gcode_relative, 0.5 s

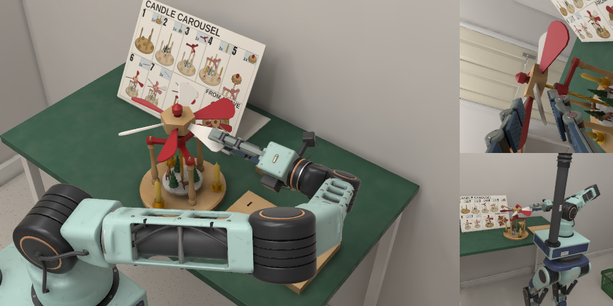R 458 28 228, -4 100 -7, 56 -3 -83, 36. Base. Camera -278 -606 1061, 57 48 -67, 64 -77 0

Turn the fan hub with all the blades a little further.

G91 G1 X1.5 Y-71.7 Z18.8 A-6.6 B-0.4 C0.8 S40.0
